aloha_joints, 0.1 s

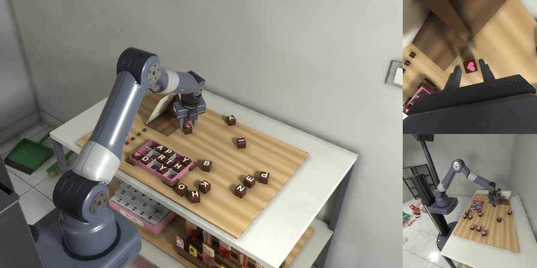R joints -6 55 66 16 50 -62, 643 109 51, 14 23 -96, 85 -52 0, 43. Torso joints 520. Base. Camera -393 -717 1085, 62 46 -63, 59 -81 0
[-0.104, 0.965, 1.151, 0.281, 0.880, -1.082, 0.40, 0.520, 0.000, 0.000, 0.000]

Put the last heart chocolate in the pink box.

[-0.104, 0.972, 1.149, 0.281, 0.876, -1.083, 0.26, 0.520, 0.000, 0.000, 0.000]
